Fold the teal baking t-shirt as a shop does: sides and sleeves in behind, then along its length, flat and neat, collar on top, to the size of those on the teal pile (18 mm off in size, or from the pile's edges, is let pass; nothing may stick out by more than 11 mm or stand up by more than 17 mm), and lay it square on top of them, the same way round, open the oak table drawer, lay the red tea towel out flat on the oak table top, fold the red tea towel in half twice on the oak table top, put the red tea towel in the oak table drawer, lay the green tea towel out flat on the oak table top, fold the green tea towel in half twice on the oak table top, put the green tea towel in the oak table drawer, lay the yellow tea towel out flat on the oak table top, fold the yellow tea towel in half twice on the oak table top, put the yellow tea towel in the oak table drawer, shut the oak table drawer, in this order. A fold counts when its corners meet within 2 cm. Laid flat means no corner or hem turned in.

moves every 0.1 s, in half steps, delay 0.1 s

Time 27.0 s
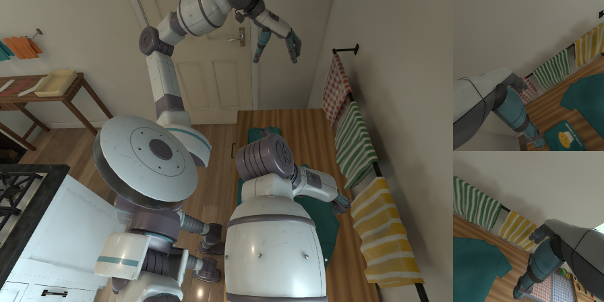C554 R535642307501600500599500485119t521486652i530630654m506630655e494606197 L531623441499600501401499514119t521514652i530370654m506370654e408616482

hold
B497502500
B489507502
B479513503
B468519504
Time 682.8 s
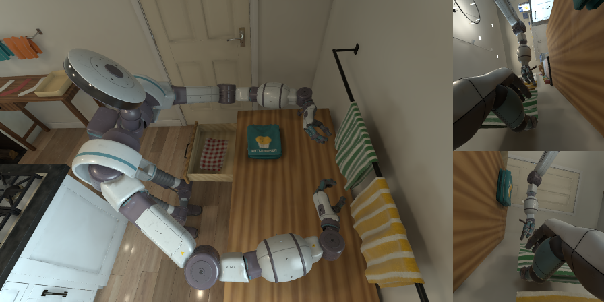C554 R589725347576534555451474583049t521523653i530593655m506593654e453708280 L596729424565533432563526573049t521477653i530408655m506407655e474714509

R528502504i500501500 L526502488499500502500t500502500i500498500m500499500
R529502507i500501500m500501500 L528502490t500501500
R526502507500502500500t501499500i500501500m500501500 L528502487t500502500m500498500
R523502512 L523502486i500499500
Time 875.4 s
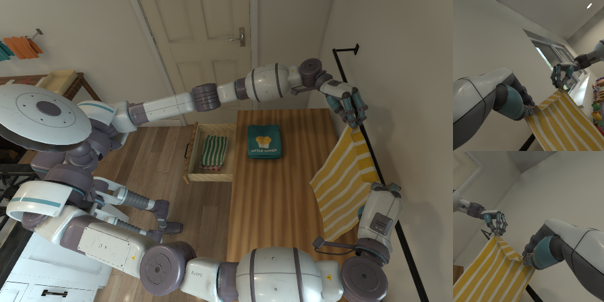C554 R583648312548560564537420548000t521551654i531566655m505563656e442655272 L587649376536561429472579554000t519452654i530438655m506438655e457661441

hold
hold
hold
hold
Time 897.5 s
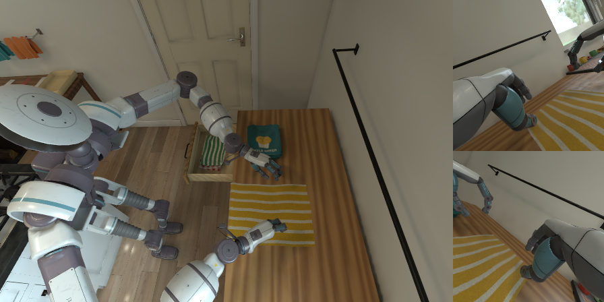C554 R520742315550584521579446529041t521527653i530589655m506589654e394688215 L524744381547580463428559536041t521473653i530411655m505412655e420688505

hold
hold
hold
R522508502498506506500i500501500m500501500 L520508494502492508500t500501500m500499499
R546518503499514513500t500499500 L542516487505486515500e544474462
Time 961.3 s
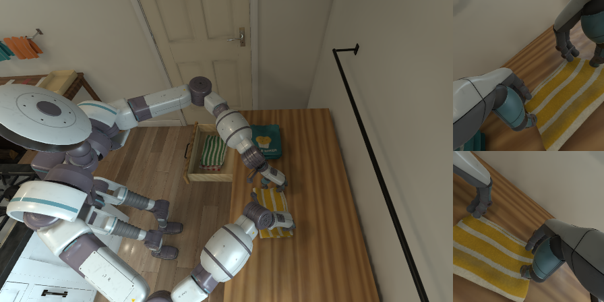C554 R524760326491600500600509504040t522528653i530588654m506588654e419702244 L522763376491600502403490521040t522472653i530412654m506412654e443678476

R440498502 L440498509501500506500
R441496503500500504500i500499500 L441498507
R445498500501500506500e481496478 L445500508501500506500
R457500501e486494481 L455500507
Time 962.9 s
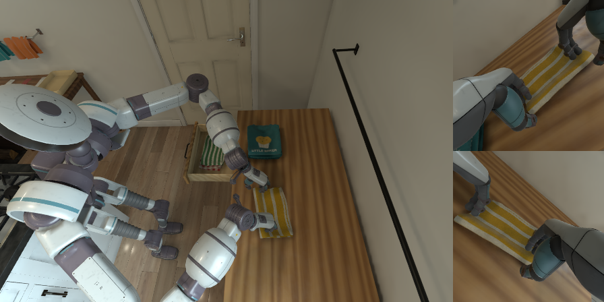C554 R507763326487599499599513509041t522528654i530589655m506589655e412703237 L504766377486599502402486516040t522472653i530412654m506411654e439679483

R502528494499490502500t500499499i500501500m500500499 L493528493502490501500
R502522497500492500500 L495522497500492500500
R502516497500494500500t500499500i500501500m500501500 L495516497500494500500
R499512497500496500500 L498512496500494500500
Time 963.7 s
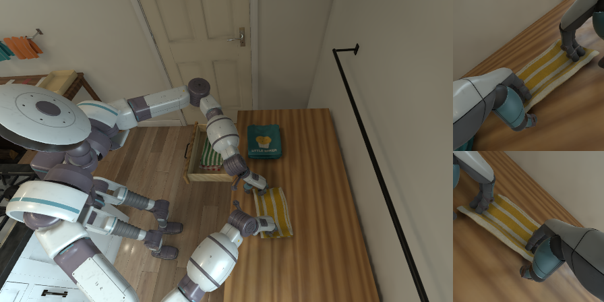C554 R507769324486599497597514517042t521527653i530589655m506589654e411705236 L502772375485599501401485507040t522472653i530412654m506412654e440684480

Rm500501501
hold
R500502500 Li500499500
hold
R500504500
L498504499
R493502500500502500500 L493504500m501500501
R483502501 L487502501500502500500
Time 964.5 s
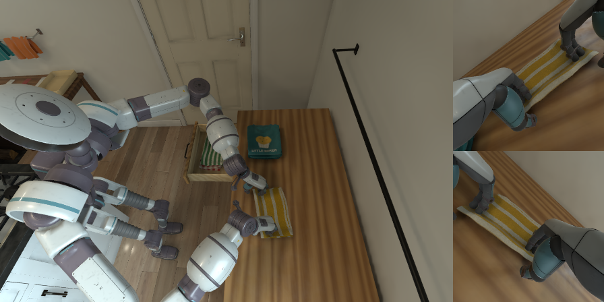C554 R507769324486599497598514517042t521526653i530589655m506589655e411705236 L502772375485599501401485507041t522472653i530411654m506411654e440684480

R472502503500504500500 L479502503500504500500i501500501
R462502504499504502500i500499500 L471502505501506503500
R455500504499504502500 L463502505501506503500
R452500505501506503500m500500499 L462500507500506500500
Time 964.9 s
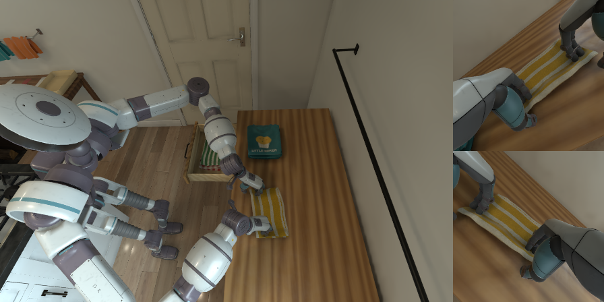C554 R501769325486599498598514514042t521526653i530589655m506590655e408706234 L497772376485599502402485510041t522472653i530411655m506411655e439684482

R452498505501506503500 L461500506500506500500
R451498506500506500500 L462500504501506503500m499501499
R451498506500506500500 L462498504501506503500i499501499
R450500504499506502500 L462500504500506500500
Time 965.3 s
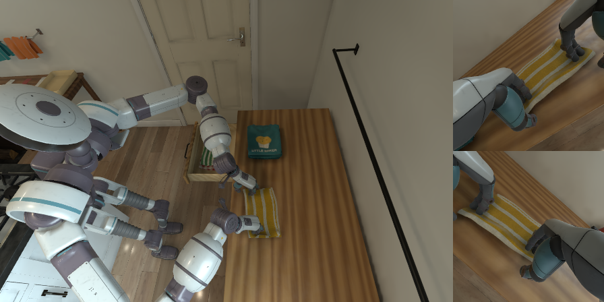C554 R490769326486599499599514510042t521526653i530589655m506590654e404708231 L488771377485599503402485515041t522472653i531411655m506412655e436684486

R450502504499506502500 L462500504500506500500
R451504506499506502500i500501500 L462502507500506500500m500499500
R455504504 L465502506
R459502505501504503500m500500501 L467504503501504503500
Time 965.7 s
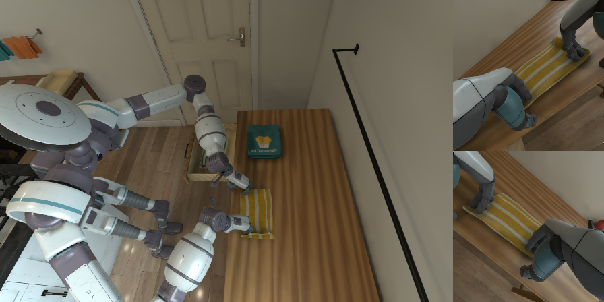C554 R480769327486599499599514505042t521526653i530589655m506590654e399709228 L480771378486599503403485519040t522472653i530412654m506412654e433685490

R469500504501504503500 L475504503501504503500
R479500503500504500500 L483504504500504500500
R490500501i500499500 L492504502500502500500
Rm500499500
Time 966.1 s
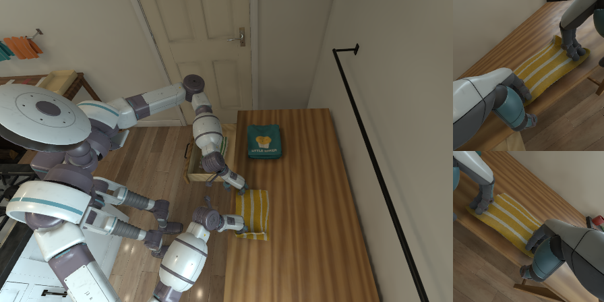C554 R473769328486599500599514502043t521526653i530590655m506590655e397710226 L475772379486599504403485522040t522472653i530412654m506411654e431686492

R500502500
L500502500
hold
Li500499501m501500501
R500498500 L500498500
R501492503 L500494500
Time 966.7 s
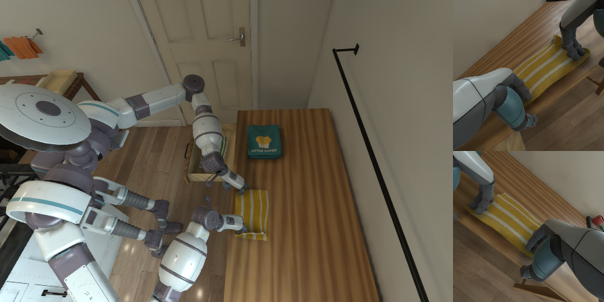C554 R473769328486599500599514502042t521526653i530589655m506589655e397711226 L475772379485599504404485521040t522472653i530412655m506411654e431686492

R506488506 L506488499i501500500
R510484511 L510484499
R520484513 L521484497i500500499
R534488514 L532488494m499500499
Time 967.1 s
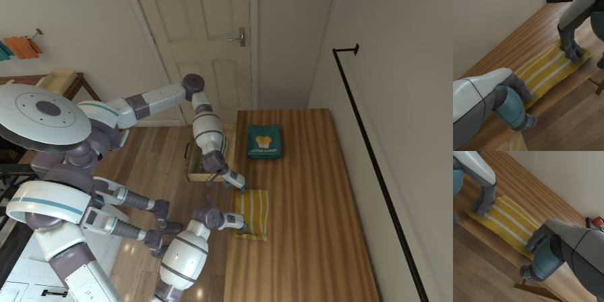C554 R475766329486599500599514503042t521526653i530589655m506589655e398710227 L476769379485599504404485521041t522472653i530412655m506411655e431685492

R543494514 L543492492e515490484
R548498514e533496523 L548496493e516490482
R548500510 L548498493e515494481
R546500506 L546500491e513496484
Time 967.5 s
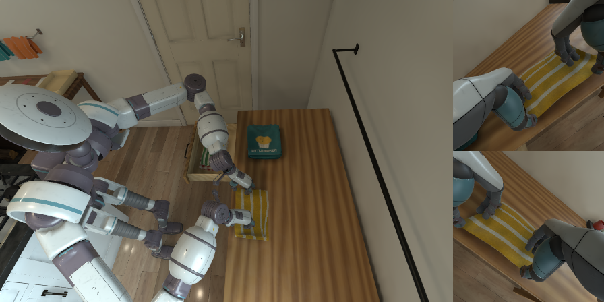C554 R484765332485599499599515503042t521526653i530589655m506589655e404710232 L486768377485599504404484521041t522472653i530411654m506412654e434683489

R544504502 L543504492
R539508502 L539508494
R531508501 L532508494
R519510500 L521508497
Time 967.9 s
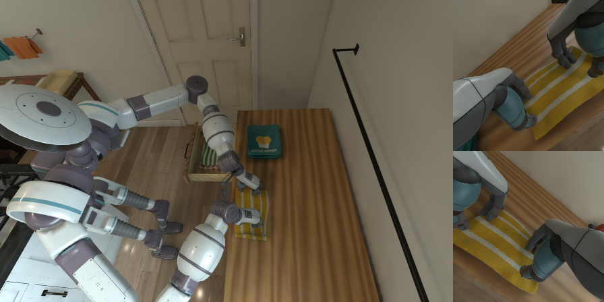C554 R494766333485599500599515502042t521526653i530589655m506589655e409710237 L495769376485599504404484521041t522472653i530411654m506412654e437684484

R509510501 L510510499
R504510500 L504508500
R503510499 L500508500
R500508500 L501506498
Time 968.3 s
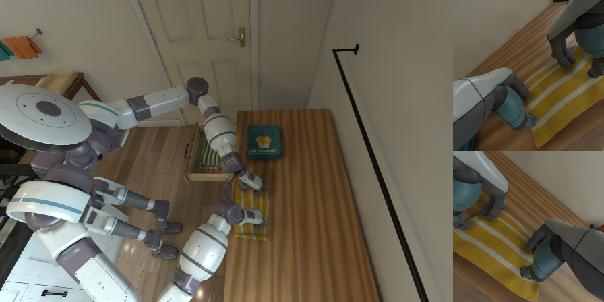C554 R495768333486599500599514503042t521526653i530589655m506589655e409711238 L497771376485599504404484521041t522472653i530411654m506412654e438685484

R500504500 L501506498
L500502500
hold
Li500500501m500500501
hold
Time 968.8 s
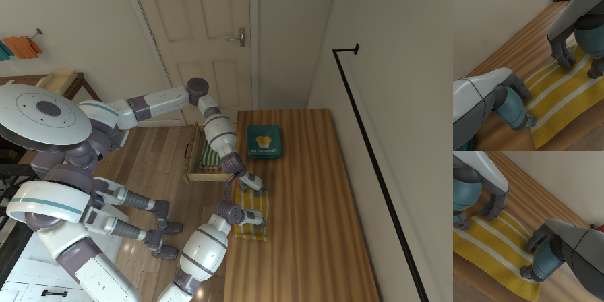C554 R495769333486599500599514503042t521526653i530589655m506589655e409711238 L497772375485599504404485521040t522472653i530412655m506412655e438685484

hold
hold
L500502500
Li500500499
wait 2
R504500500 L503502499
R508500498 L507500500m501499499
R510500499 L510500499
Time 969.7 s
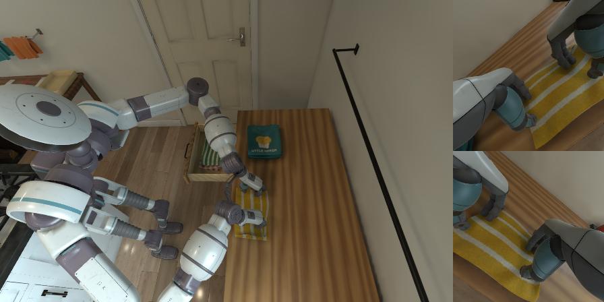C554 R496769333486599500599514503042t521526653i530589655m506589655e409711238 L497772375485599504404485521040t522472653i530412654m506412655e438685483

R510502499 L510500499i500500501
R510502499 L510500499
R508500498 L510500499m499500501
R508500498i500501500m500501500 L510500499i500499500
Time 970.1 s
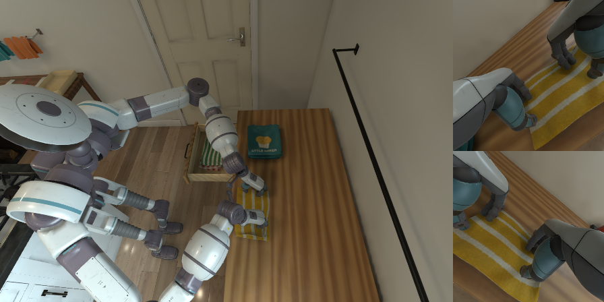C554 R498769333486599500599514502042t521526653i530589655m506589655e410711239 L499772375485599504404485521040t522472653i530412655m506411654e438685483

R510500499 L510500499
hold
hold
hold
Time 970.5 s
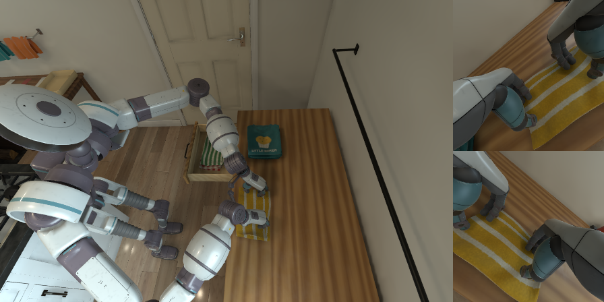C554 R499769332486599500599514503042t521526653i530589655m506589655e411711239 L501772375485599504404485521040t522472653i530412655m506412654e439685482

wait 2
R504502500 L504500500
R507502500 L507500500e504490498
R510500499 L510500499e505490496
R510500499 L510500499e503498495
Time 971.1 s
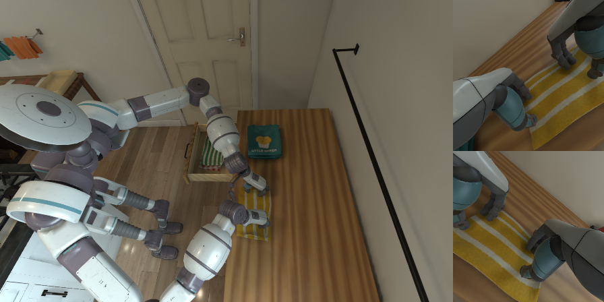C554 R500769332486599500599514502042t521526653i530589654m506589655e411711240 L502772375485599504404485521040t522472653i530412655m506412654e439685482

R510500499 L508500498
R508500498 L508500498
R508502498 L510500499
R508502498 L508500498
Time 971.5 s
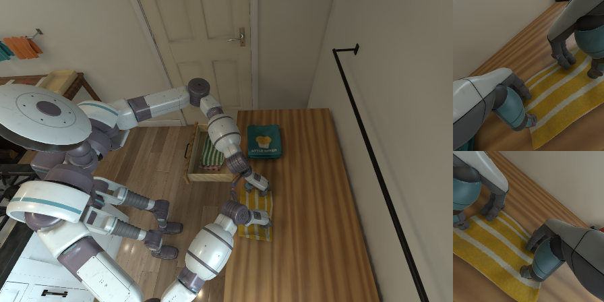C554 R502769332486599500599514503042t521526653i530589654m506589655e412711240 L504771375485599504404485521040t522472653i530412655m505412655e440684481

L506500499
R502500501
hold
hold
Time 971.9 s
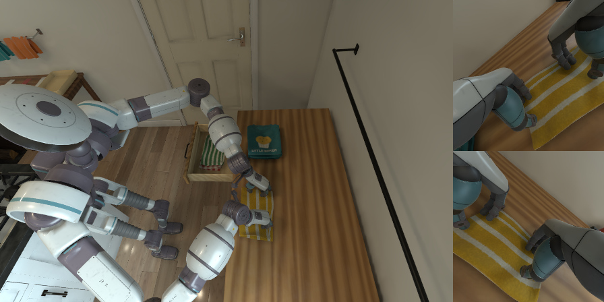C554 R503769332486599500599514502042t521526653i530589654m506589655e412711241 L505771375485599504404485521040t522472653i530412655m505412655e440684480

hold
R500496500 L500496500
R501492498 L501490498
R503488499 L503488499
R506490499499500497500 L506492499499500497500
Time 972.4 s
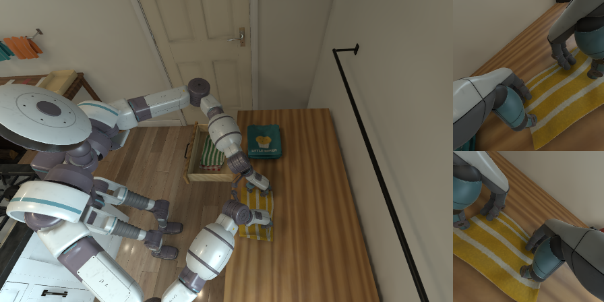C554 R503768332486599500599514502042t521526653i530589655m506589655e412711241 L505770375485599504404485521040t522472653i530412655m505412655e440684480

R514494497500498496500e504492498 L514496497499500494500
R524500492502498494500e503492499 L525500495498500492500t499501500
R533502490500500493500 L534502491498500489500
R534502491500500493500 L538502489498498489500
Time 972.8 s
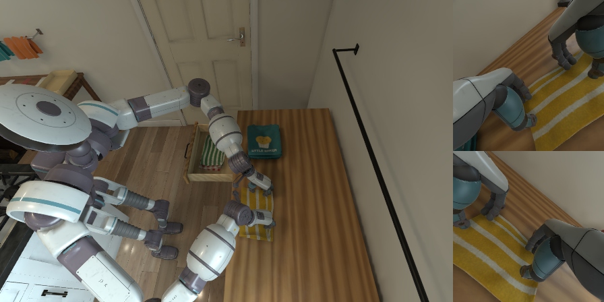C554 R507767331489599500599511503042t521526653i530589655m506589655e413709240 L509769374490599503403490522041t522473653i530412655m505412655e440684480

R529504492500500493500 L532504494498498492500
R523502494502500494500 L527502496497500493500
R517504496 L518504497
R513506499 L511506498
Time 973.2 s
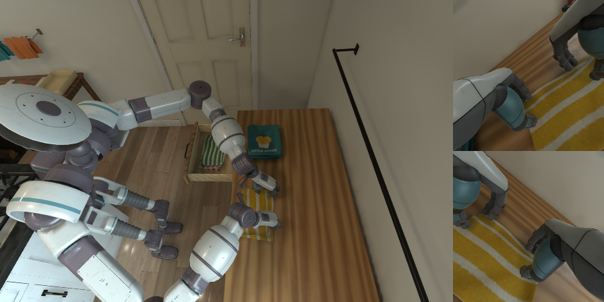C554 R514768329493600500600507503042t521526653i530589655m506589655e413710242 L516770372495600501402495521041t521473653i530412655m505412655e441686477

R507506500 L506506499
R504506500 L504506500
Le503494499
hold
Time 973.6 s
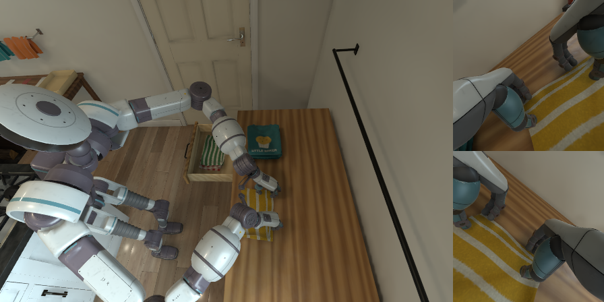C554 R515769329494600500600506503042t521526653i530589655m506589655e414710242 L517771372495600501402495521041t521473653i530412655m505412655e441687477

hold
hold
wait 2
R497502501498500499500t500501500i500499500m500499500 L497502501
R494502498 L496502500499500497500t500499500
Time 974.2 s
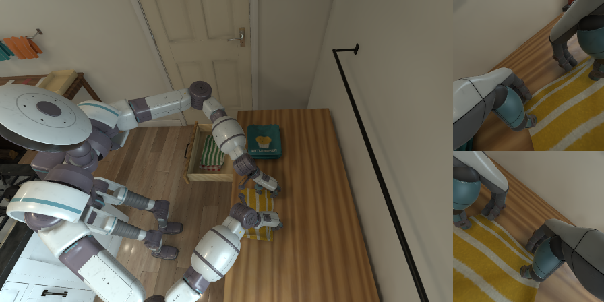C554 R515769329494600500600506503042t521526653i530589655m506589655e414711242 L517771372496600501402495521041t521473653i530412655m505412655e442686476

R494502498 L496502500
R496502500501500498500 L497504501
R499504502
R500506500 L500506500
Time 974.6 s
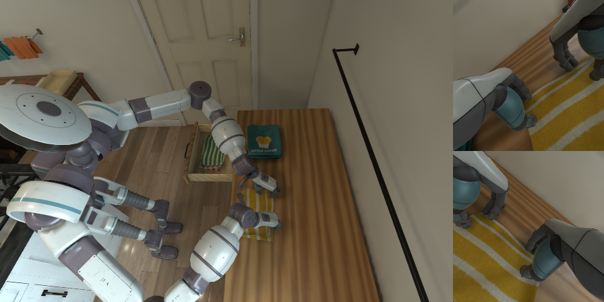C554 R514769329495600500600505503041t522527653i530588654m506589655e413711242 L517772372497600501402497521040t521472653i530412655m505412655e441687477

R500506500 L500506500
R500506500 L498506499
L500504500
Ri500501500
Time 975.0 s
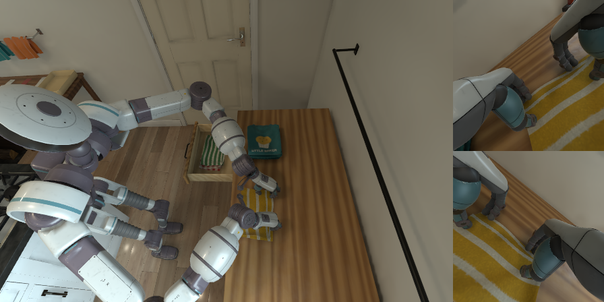C554 R514770329495600500600505503040t522527653i530588654m506588655e413712242 L517773372497600501402497521040t521472653i530412655m505412655e441687477

R500504500 L500502500
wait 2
R500504500500500500500t500501500 Li500501500
Rt500503500i500500501m500498500 L502502501t500499500i500502500m500502500
R502504501m500499500 L503502499t500497500
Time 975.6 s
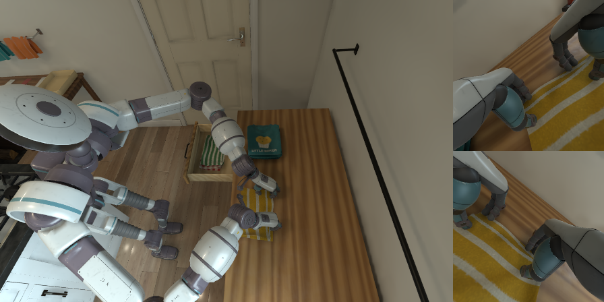C554 R514770329496600500600504503040t522528654i530588654m506588655e413712242 L517773372497600501402497521040t521472653i530412655m505412655e441687477

R504504500500500500500t500507498i500497499m500497499 L506502499t501490499i500507499m500504499
Rt500502500i500498500m500497500 L506502499t501483496i500511497m500506498
R504504500t500503500i500498500m500499500 L506502499t501482496i500512497m501507498
R504504500t500506499i500495500m500498500 L506502499t501487497i500509498m500506499
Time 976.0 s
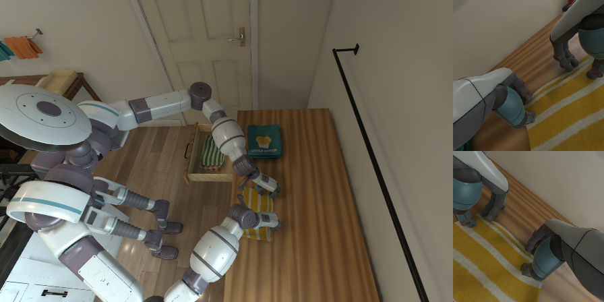C554 R515770329496600500600504503032t522532653i530585654m506585654e413712242 L517773372497600501402497521021t522460651i530421653m506417653e441687477

R504504500t500501500i500500501m500498500 L506500499i500505499
R503504499499500502500i500501500m500499500 L504500500501500503500t500495499i500504500m500504500
R503504499t500503500i500498500m500499500 L504500500i500504500m500504500
Rt500499500i500499500 L503500499t500499500i500502500
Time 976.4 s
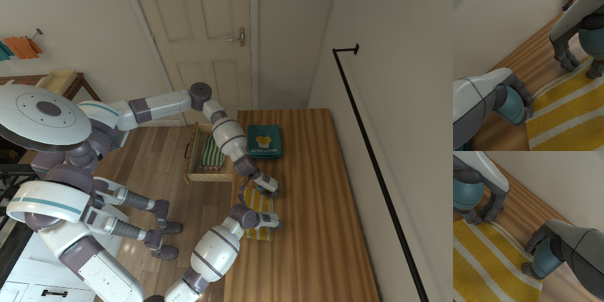C554 R515770329496600500600504503028t522534653i530583654m506584654e413712242 L518773372496600501402496521005t523451649i530427652m506423653e442687476

Rt500502500i500499500m500499500 Lt499502502i500500501
Rt500498500m500499500 Lt499504502i500499501m500500501
Lt499505502i500498501
Ri500501501
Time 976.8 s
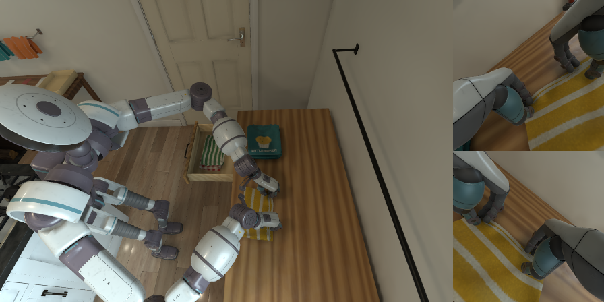C554 R515770329496600500600504503026t522535653i530581654m506582654e413712243 L518773372496600501402495521007t522453651i530427653m506425653e442687475

Lt500504502i500498501
Lt500503501
Lt500503501m500500501
Rt500499500i501502500
R500502500
R498496499i500503500m500501500e502490497
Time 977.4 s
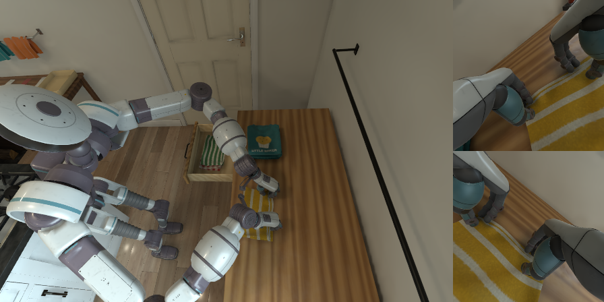C554 R515770329496600500600504503028t522534653i530582654m506582654e413712243 L518773372496600501402496521013t522458653i530426654m506425654e442687476

R497492498500500500500t500499500
R499492494501500498500i500502500
R496496488t500498500i500502500m500502500
R496498481i500501500m500501500
